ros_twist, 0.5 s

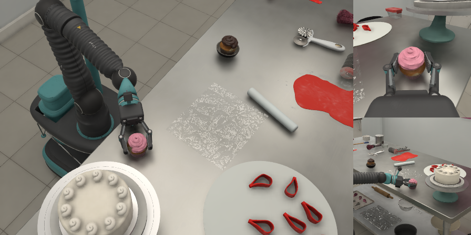R 506 -207 937, 72 -67 -18, -68 -74 0, 58. Camera 855 -585 1800, -30 50 -81, 83 55 4

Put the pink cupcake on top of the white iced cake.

twist: {linear: {x: 0.006, y: -0.018, z: 0.184}, angular: {x: 0.00, y: 0.00, z: -0.03}}
gripper: {position: 0.058}
